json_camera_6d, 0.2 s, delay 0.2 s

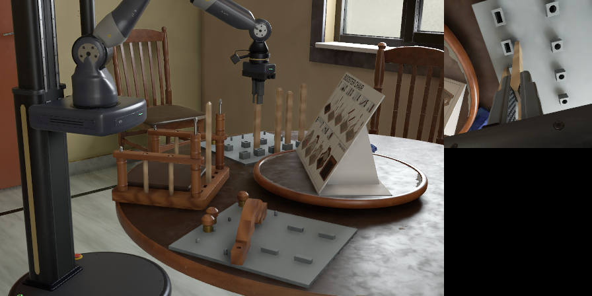R 117 -158 1838, -1 96 27, -62 -21 76, 9. Base. Camera 535, 1 -96 -27
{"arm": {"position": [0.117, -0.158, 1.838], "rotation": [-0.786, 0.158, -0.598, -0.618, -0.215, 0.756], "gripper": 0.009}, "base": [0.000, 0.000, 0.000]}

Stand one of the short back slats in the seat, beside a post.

{"arm": {"position": [0.117, -0.207, 1.825], "rotation": [-0.786, 0.158, -0.598, -0.618, -0.215, 0.756], "gripper": 0.000}, "base": [0.000, 0.000, 0.000]}
